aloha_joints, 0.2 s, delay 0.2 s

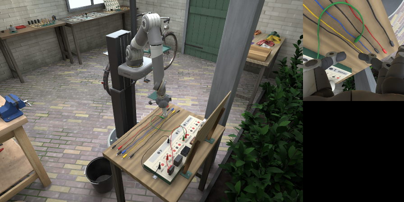R joints 28 37 -1 129 36 24 157, 433 -136 77, 8 21 -97, -62 78 12, 32, tips 0 -32 157, 30 125 157, 0 24 161, -30 125 157. Torso joints 889. Base. Camera 973 -1177 1039, -43 68 -59, 84 54 1
[0.486, 0.652, -0.023, 2.243, 0.621, 0.422, 2.744, 0.21, 0.000, -0.032, 0.157, 0.030, 0.125, 0.157, 0.000, 0.024, 0.161, -0.030, 0.125, 0.157, 0.889, 0.000, 0.000, 0.000]

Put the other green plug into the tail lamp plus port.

[0.553, 0.669, 0.016, 2.333, 0.951, 0.308, 2.682, 0.16, 0.000, -0.027, 0.157, 0.030, 0.125, 0.156, 0.000, 0.020, 0.159, -0.030, 0.125, 0.157, 0.889, 0.000, 0.000, 0.000]
